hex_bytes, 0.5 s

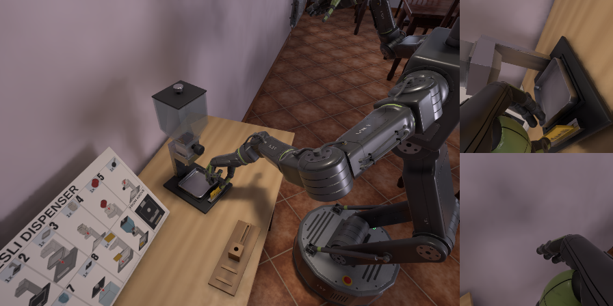R 363 327 1191, -75 63 -21, -32 -6 95, 96, tips 15 -12 123, 21 106 124, 4 106 125, -13 107 122, -28 104 102. L -53 688 576, -32 87 -39, 87 11 -47, 22, tips 15 -28 125, 24 -67 126, 6 -64 125, -10 -41 61, -22 -39 56. Base. Camera 762, -1 69 73, 100 1 0

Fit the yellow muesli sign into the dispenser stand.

80080080080080080000080080080080080080080080080080080080080080080078C7E848A800800800CA180080080080080080080080080080280183580C80381D800800800
